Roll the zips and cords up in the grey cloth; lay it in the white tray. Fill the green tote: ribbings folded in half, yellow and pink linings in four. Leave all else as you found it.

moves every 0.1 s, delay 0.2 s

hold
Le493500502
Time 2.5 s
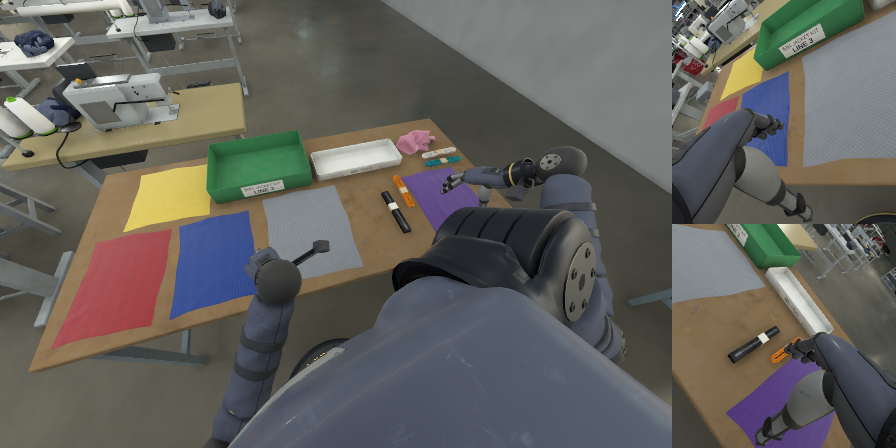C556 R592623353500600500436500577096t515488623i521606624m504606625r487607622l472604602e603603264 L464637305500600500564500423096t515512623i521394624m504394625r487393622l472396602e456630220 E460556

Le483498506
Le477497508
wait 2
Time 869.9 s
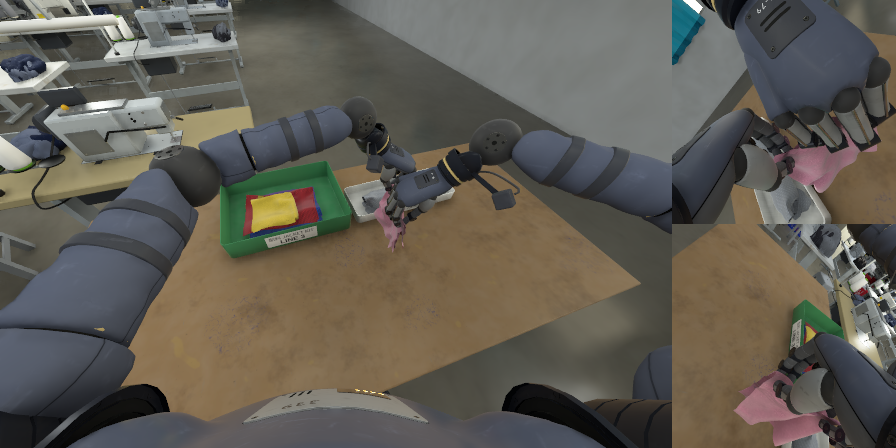C552 R540601332497600507400498491000t516544622i521559625m504557625r487554622l473556609e625550283 L538601357501600507400502492000t516456622i521442625m505441624r487445622l473442609e443558319 E500552

hold
hold
R498499501 L498498501
R496497501 L495497502500499500500
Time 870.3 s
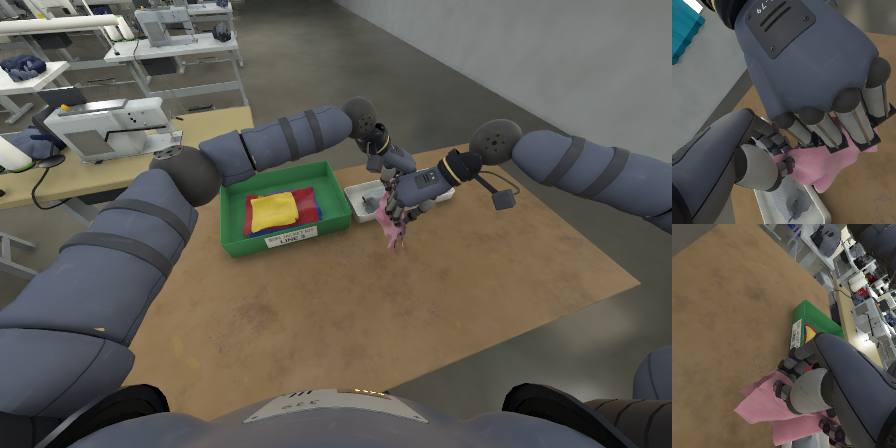C552 R540601332497600507400498491000t516544622i521559625m504557625r487554622l473555609e625550283 L538601357501600507400502492000t516456622i521442625m505441625r487445622l473442609e443558319 E500552

R493496503501499500500 L492496503501499500500
R491495504 L490495504501499500500
R488493505501499500500 L487493505501498500500
R486491506502498500500 L484492506502498500500
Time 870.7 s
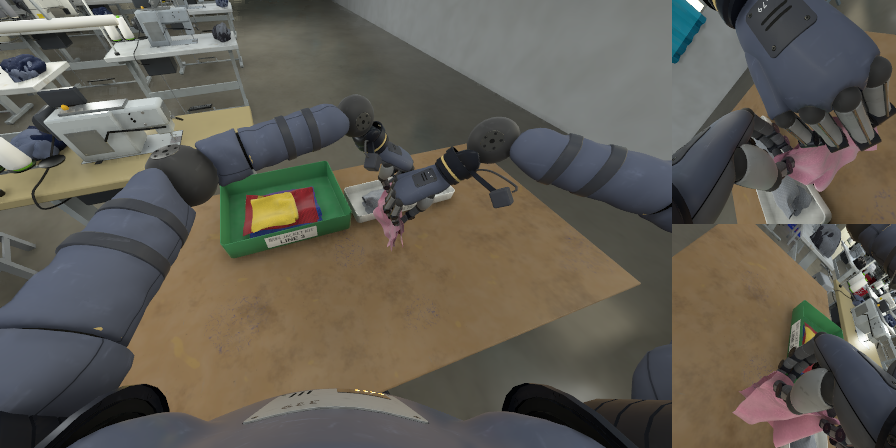C552 R538600333497600508401498490000t516544622i521559625m504557625r487554622l473555609e624550285 L536600358501600508400502491000t516456622i521442625m505441625r487445622l473442609e440557319 E500552

R484491507502498500500 L482491507502498500500
R481490508502498501500 L479490508502498500500e484492499
R478491510503498501500 L476490510502498500500e482493498
R475492512503498500500 L473492512503497500500e479493497
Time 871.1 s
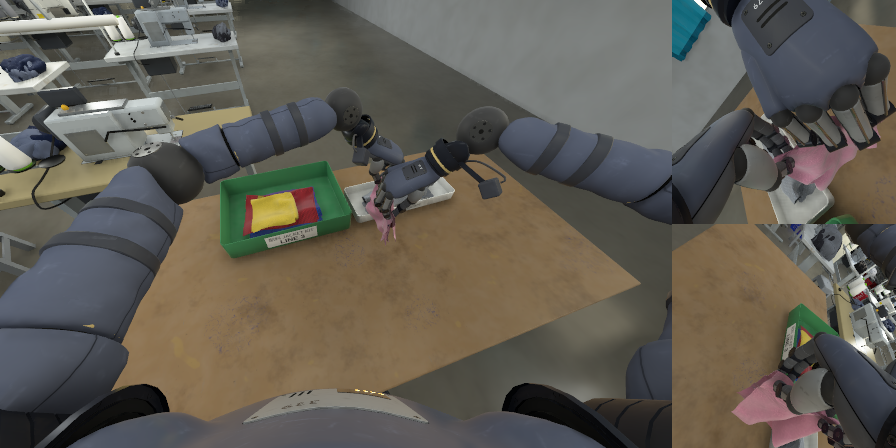C552 R531596336496599510401498487000t516544622i521559625m504557625r487554622l473556609e619548291 L528596362501599511401502488000t516456622i521442625m505441625r487445622l473442609e434555319 E500552

R473495513503498500500 L471496513503497501500e479496496
R472497514503498501500 L470497515503498501500
R472498516503498501500 L470498516503498501500
R472499516503498501500e477496518 L470500515503498500500
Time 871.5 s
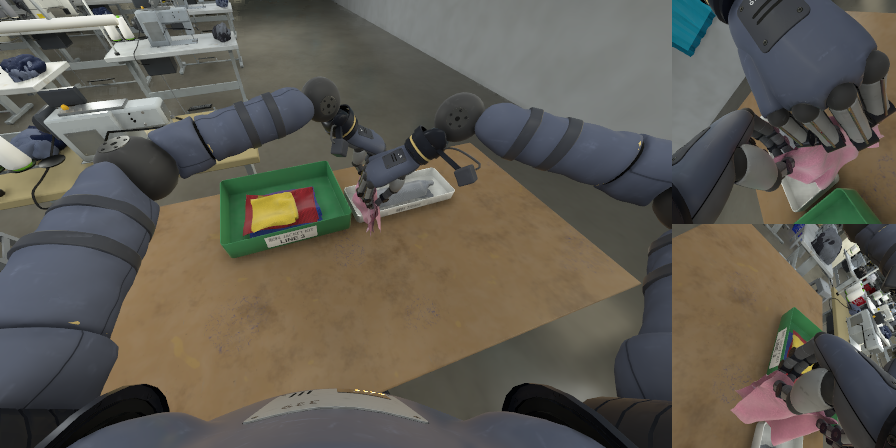C552 R520593342496599514401498484000t516544622i521559625m504557625r487554622l473555609e611547299 L516593368500599515401502484000t516456622i521442625m505441625r487445622l473442609e425553317 E500552

R472499516504498501500 L470500516503498500500
R472499516504499500500 L470499516503499501500
R471500516504499501500 L471499516503499501500
R472500517504499501500 L471500517503498501500
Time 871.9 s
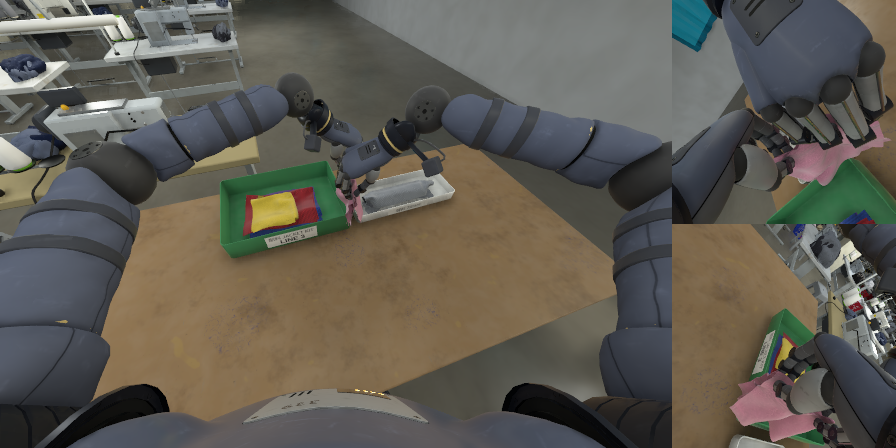C552 R509593349494598518402498482000t516544622i521559625m504557625r487554622l473555609e601546306 L505593374499598519402502482000t516456622i521442625m505441625r487445622l473442609e418554315 E500552

R473500517503499501500 L471501517503498501500
R472499517504499501500 L471500517504499501500
R472500517505498501500e473498511 L471500517504499501500e488500494
R472500516505498501500 L470500517505498501500e488498495
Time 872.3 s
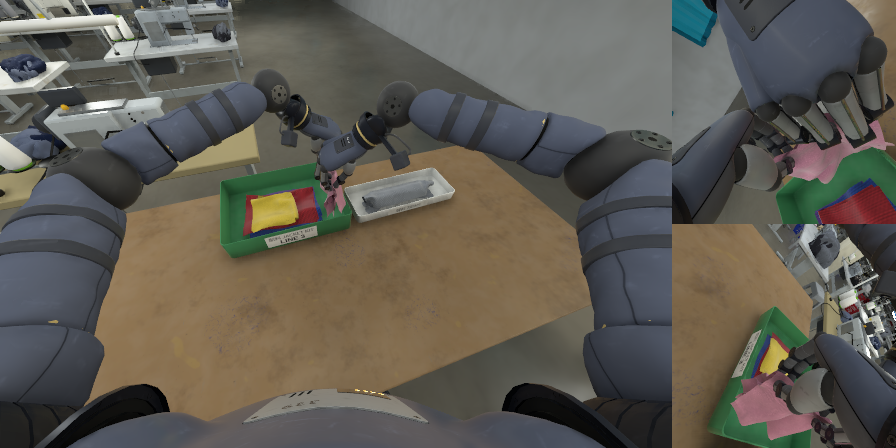C552 R497593356493597522402498480000t516544622i521559625m504557625r487554622l473555609e589547312 L492593381497597524402502480000t516456622i521442625m505441625r487445622l473442609e412555313 E500552

R473500516506498501500 L471500516506498501500
R474502516507498502500 L471502516507497502500
R475504516508498502500 L473504515507497502500
R478506515508498502500 L476507515508497502500
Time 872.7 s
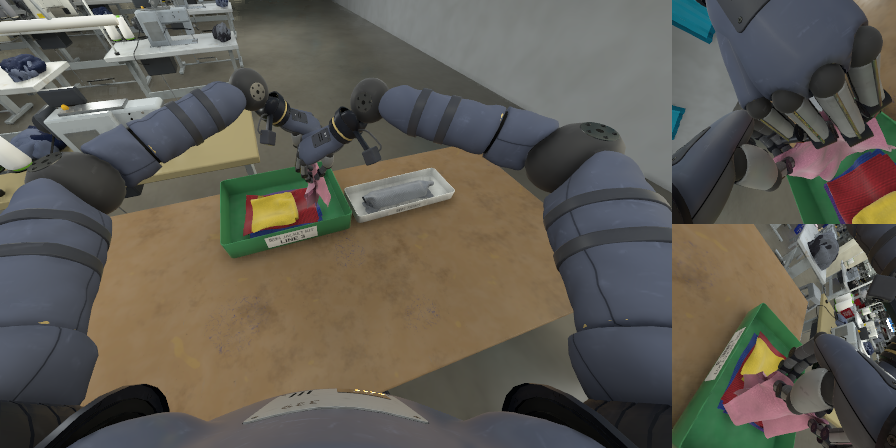C552 R485593364491595530403498477000t516544622i521559625m504557625r487554622l473555609e578548316 L480593389495595531403502477000t516456622i521442625m505440625r487445622l473442609e407555310 E500552

R480508513508498502500 L478509513508498502500
R482509512507498502500 L480509511507498502500l500501500
R484510509505499502500 L483510509505499502500
R486511507504499501500 L485512507503499501500
